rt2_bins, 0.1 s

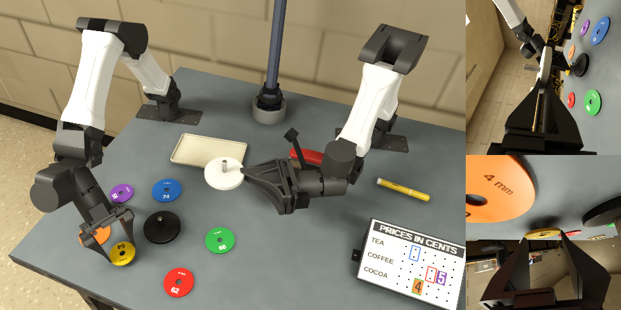R 532 -252 23, 44 57 -69, -77 64 3, 53. L 370 -12 143, 29 -96 1, 0 -1 -100, 12. Camera 854 60 711, -68 -14 -72, -19 98 -1

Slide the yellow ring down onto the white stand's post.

0 123 135 147 128 124 130 86 128 128 128 128 128 128 249
